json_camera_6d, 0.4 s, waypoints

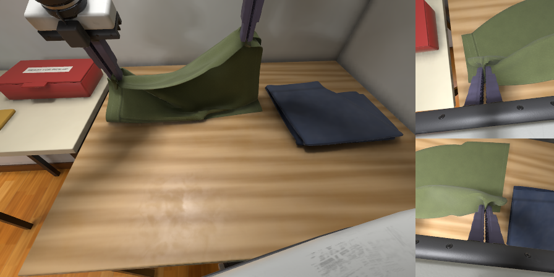R 92 -246 421, 0 48 88, 100 -5 3, 4. L -231 -161 443, -3 32 95, 100 -6 5, 6. Base. Head -16 50. Camera 1160, 0 -64 -77
{"right": {"position": [0.092, -0.246, 0.421], "rotation": [-0.058, -0.877, 0.477, 0.998, -0.049, 0.031], "gripper": 0.004}, "left": {"position": [-0.231, -0.161, 0.443], "rotation": [-0.072, -0.944, 0.322, 0.997, -0.058, 0.053], "gripper": 0.006}, "base": [0.000, 0.000, 0.000], "head": [-0.278, 0.872]}

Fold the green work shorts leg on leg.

{"right": {"position": [0.088, -0.251, 0.481], "rotation": [-0.058, -0.906, 0.419, 0.998, -0.048, 0.034], "gripper": 0.000}, "left": {"position": [-0.233, -0.164, 0.478], "rotation": [-0.029, -0.936, 0.352, 0.999, -0.020, 0.030], "gripper": 0.007}, "base": [0.000, 0.000, 0.000], "head": [-0.278, 0.872]}
